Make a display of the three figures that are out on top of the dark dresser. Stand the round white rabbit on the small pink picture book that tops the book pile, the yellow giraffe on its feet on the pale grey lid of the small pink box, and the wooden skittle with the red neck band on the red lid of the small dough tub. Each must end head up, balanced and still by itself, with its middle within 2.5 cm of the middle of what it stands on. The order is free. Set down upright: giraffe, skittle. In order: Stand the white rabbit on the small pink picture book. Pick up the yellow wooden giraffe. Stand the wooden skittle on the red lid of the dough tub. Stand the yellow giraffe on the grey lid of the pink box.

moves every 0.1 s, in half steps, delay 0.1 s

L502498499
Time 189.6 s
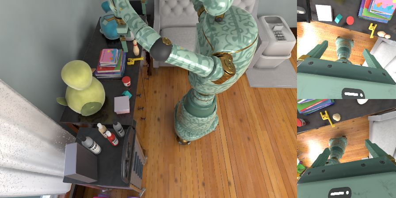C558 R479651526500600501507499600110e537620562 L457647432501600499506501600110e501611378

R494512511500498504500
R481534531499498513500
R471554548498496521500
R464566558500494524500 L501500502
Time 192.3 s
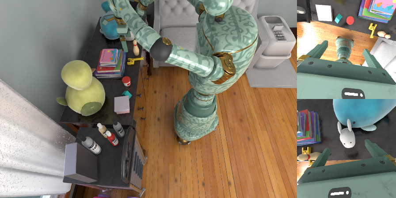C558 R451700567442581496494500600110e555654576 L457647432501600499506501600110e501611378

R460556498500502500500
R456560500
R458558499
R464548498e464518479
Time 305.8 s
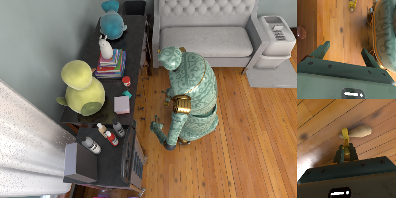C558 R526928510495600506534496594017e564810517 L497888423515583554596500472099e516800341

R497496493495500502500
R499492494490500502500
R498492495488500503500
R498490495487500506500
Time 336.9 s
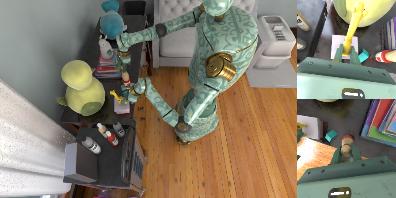C558 R440703438480597490455500589029e503669490 L441717388432573505507499600021e527697335

R500498500
R500498500
hold
hold
hold
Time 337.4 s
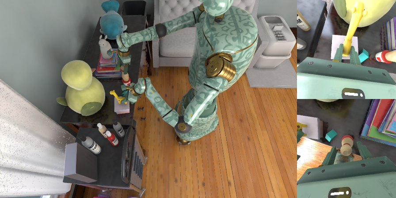C558 R440703438480597490455500589065e503669490 L441717388432573505507499600021e527697335

L500502500
L500504500
L503506501
L503504501
L502504499
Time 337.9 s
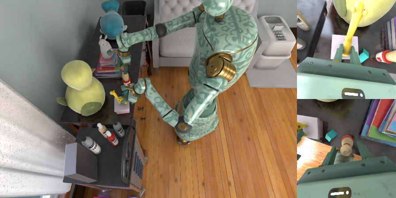C558 R440703438480597490455500589065e503670490 L441718388432573505507499600021e527697336

L500504500
L500504500
L502502499
L502504499
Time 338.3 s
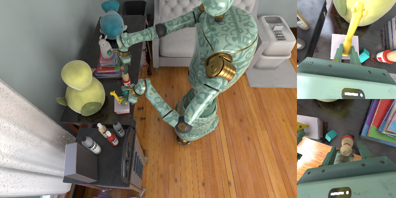C558 R440703438480597490455500589065e503669490 L441719388432573505507499600021e528697336

L502506499
L500498500
L500498500
hold
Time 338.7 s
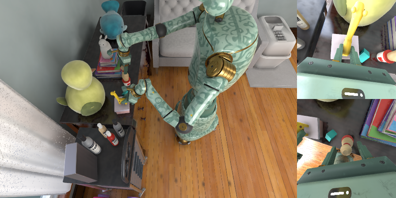C558 R440703438480597490455500589065e503670490 L441719388431572505507500600021e528697335

hold
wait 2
L503500501500500500540
L503498501500500500540
L500498500500500500539
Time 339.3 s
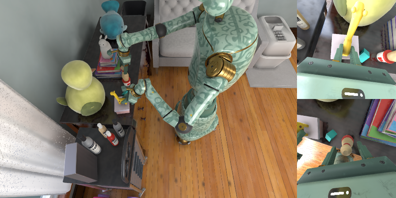C558 R440703438480597490455500589065e503669490 L441719388431573505507500600023e528697336

hold
hold
hold
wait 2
R508476503 L515484500
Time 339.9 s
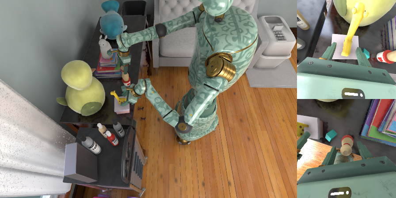C558 R440703438480597490455500589065e503670490 L441719388431573505507500600062e528697336

R515452509 L532468499
R527434516 L545452497
R540426521 L553442496
R548428529 L556438497
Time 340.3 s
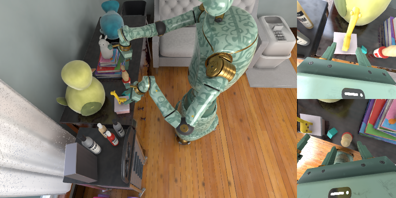C558 R444692441479597490455499589065e502667493 L448711388431572505507499600062e529696333

R555436535 L556438497
R558444537e493452573 L551440497
R558452536e497446571 L547446497
R551464530e501456556 L539456498
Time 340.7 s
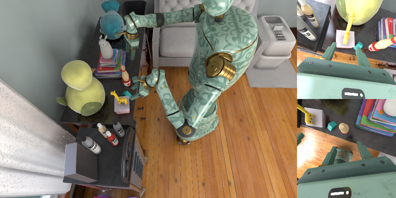C558 R455679448478597490455499589065e500661506 L460698387431572505507500600062e530691328

R538474522 L530468498
R521486513 L514484498
L504494500
hold
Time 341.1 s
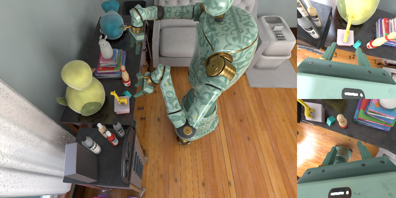C558 R462674452479597490455499589065e501654515 L465692387431573505507500600062e529687326

hold
L502500499
hold
hold
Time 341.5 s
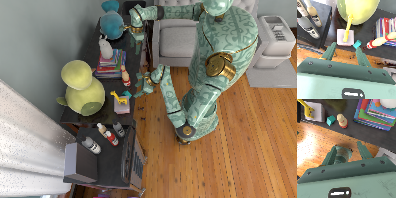C558 R462674452479597490455500589065e501654515 L465693387432573505507500600062e529687326

hold
hold
hold
hold
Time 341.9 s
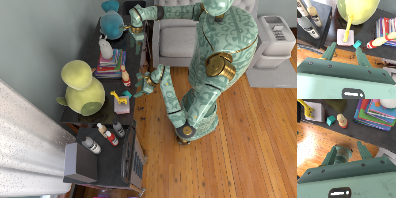C558 R462674452479597490455500589065e501654515 L465693387432573505507500600062e529687326

hold
hold
hold
hold
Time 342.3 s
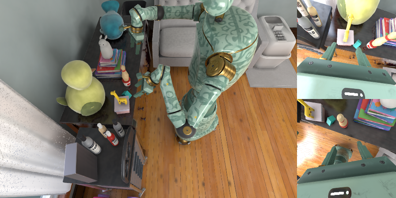C558 R462674452479597490455500589065e501654515 L465693387432573505507500600062e529687326

done
